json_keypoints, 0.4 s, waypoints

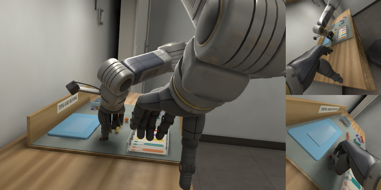R 534 39 17, 1 -4 -100, 27 -96 4, 7, tips 17 31 106, 18 64 108, 6 44 74, -10 40 66, -21 39 59. L 349 394 145, 8 -18 -98, -40 89 -20, 96, tips 15 12 123, 21 -106 124, 4 -106 125, -13 -107 122, -28 -104 102. Base. Camera 358 780 313, 10 -97 -21, -99 -11 8
{"right": {"points": [533.0, 44.2, 137.3, 530.7, 52.2, 16.8, 538.1, 25.9, 18.1], "thumb": [17.2, 31.2, 106.4], "index": [17.7, 63.5, 107.6], "middle": [6.3, 43.6, 74.2], "ring": [-9.8, 40.5, 66.3], "little": [-21.1, 39.2, 59.4]}, "left": {"points": [339.4, 415.7, 262.6, 326.0, 445.5, 133.4, 372.6, 341.8, 156.8], "thumb": [15.1, 12.0, 123.1], "index": [21.1, -105.7, 124.2], "middle": [4.0, -106.2, 125.3], "ring": [-12.5, -106.9, 121.5], "little": [-28.1, -104.4, 102.2]}, "base": [0.0, 0.0, 0.000]}

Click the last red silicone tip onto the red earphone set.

{"right": {"points": [536.3, 44.0, 135.2, 533.4, 52.5, 14.8, 540.8, 26.2, 15.8], "thumb": [17.1, 32.0, 106.7], "index": [17.6, 63.4, 107.5], "middle": [6.3, 43.6, 74.4], "little": [-21.6, 39.2, 58.8]}, "left": {"points": [339.4, 415.5, 262.7, 326.0, 445.5, 133.5, 372.6, 341.8, 156.7]}}
